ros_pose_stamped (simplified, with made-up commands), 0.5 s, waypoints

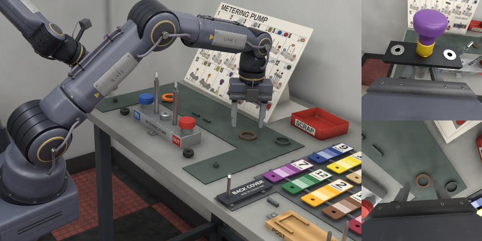R 598 -354 43, 0 0 -100, 71 -70 0, 62. L 418 14 124, 81 -11 -57, -13 -99 0, 40. Base. Camera -420 -1111 620, 64 64 -42, 71 -70 3
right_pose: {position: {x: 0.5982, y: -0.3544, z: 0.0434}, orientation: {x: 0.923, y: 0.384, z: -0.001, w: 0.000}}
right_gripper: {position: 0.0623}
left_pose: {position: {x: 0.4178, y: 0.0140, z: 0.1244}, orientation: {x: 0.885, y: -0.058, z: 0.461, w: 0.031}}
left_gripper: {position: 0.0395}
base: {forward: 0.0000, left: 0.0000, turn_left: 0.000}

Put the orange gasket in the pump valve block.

right_pose: {position: {x: 0.6062, y: -0.1712, z: 0.0670}, orientation: {x: 0.923, y: 0.385, z: -0.002, w: 0.000}}
right_gripper: {position: 0.0703}
left_pose: {position: {x: 0.4175, y: 0.0143, z: 0.1257}, orientation: {x: 0.884, y: -0.058, z: 0.462, w: 0.032}}
left_gripper: {position: 0.0283}
